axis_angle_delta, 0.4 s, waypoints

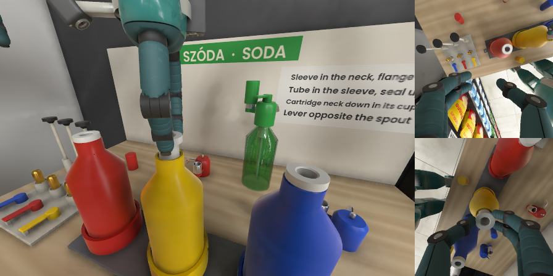R 367 46 241, -1 1 -100, 99 16 0, 27, tips 0 -22 145, 12 22 146, -12 22 146. L 429 280 361, -1 0 -100, -65 -76 0, 43, tips 0 31 145, 12 -29 146, -12 -30 147. Base. Camera 201 -1 301, 93 -1 -37, -1 -100 0

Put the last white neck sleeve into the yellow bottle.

right position: 0.0 0.0 -1.8; rotation: 0.23 0.03 0.97 0.5; gripper: 1.2; thumb: 0.0 0.9 -0.3; index: 0.0 -0.5 -0.1; middle: 0.0 -0.9 -0.3
left position: 0.0 0.0 -0.2; rotation: 0.18 0.98 0.10 0.1; gripper: 4.4; thumb: 0.0 -0.1 0.0; index: 0.0 0.0 0.0; middle: 0.0 0.0 0.0
base: 0.0 0.0 0.0
